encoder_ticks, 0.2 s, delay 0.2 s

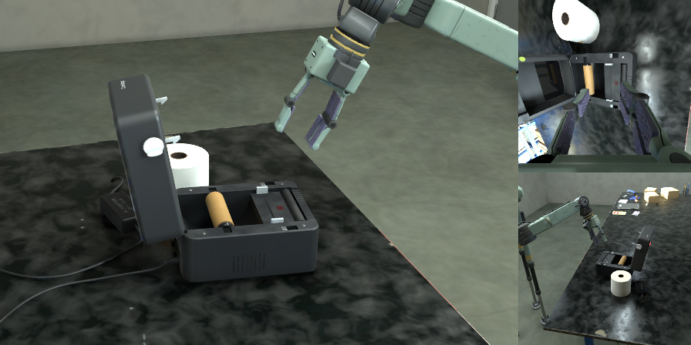R joints -7 110 -77 90 86 -91 -26, 607 488 215, 37 26 -89, -73 -51 -45, 50. Torso joints 546. Camera 132 1704 768, 37 -82 -44, -91 -42 3
1968,3302,1173,3074,3026,1014,1756,50,546

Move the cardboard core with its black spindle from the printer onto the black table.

1905,3252,1096,3008,2897,1128,1735,45,547
